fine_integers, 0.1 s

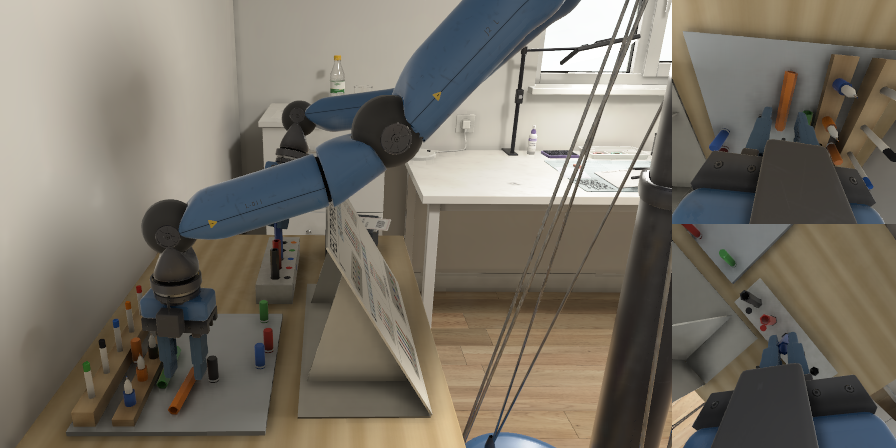R 602 112 926, 3 40 -92, 100 -7 0, 14. L 519 521 847, 0 0 -100, 94 34 0, 34. Base. Camera 11 1069 1345, 40 -84 -35, -90 -43 1
60216,11167,92604,-20706,-19243,-4305,1431,51855,52089,84685,17975,25753,-22,3432,0,0,0

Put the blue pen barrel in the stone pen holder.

60150,11135,92065,-20704,-19253,-4310,32,51877,52100,84243,17972,25750,-14,3432,-4,-3,2
